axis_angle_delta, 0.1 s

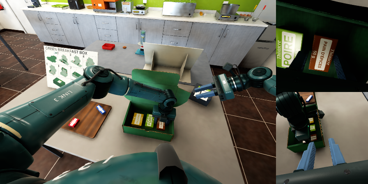R 535 -183 217, 4 80 -60, 100 -1 5, 30. L 463 -41 22, 1 0 -100, 0 -100 0, 54. Base. Head 12 45. Camera 109 17 601, 69 15 -71, 21 -98 0

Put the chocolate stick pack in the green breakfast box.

right position: 0.0 0.0 0.0
left position: 0.0 0.0 2.0; rotation: 0.28 0.61 0.74 0.1
base: 0.0 0.0 0.0
head: -0.1 -0.1
